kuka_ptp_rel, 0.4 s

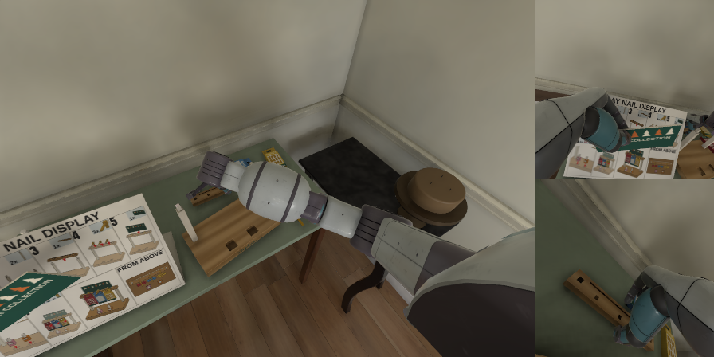R joints 46 24 -50 98 4 -80 37, 720 -94 822, 6 -28 -96, 99 12 3, 32, tips 22 22 153, 22 94 154, 9 54 93. L joints -27 40 45 137 79 -56 38, 406 393 1059, 22 -70 -68, -95 -31 1, 0, tips 22 -51 153, 25 -69 154, 9 -56 79. Torso joints 537. Base. Camera 140 -30 1510, 60 -25 -76, -38 -92 0

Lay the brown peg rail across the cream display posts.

R: PTP_REL {A1 -0.64, A2 -0.09, A3 -0.43, A4 -1.63, A5 -0.68, A6 1.97, A7 0.53}
R: GRIP(32.2)
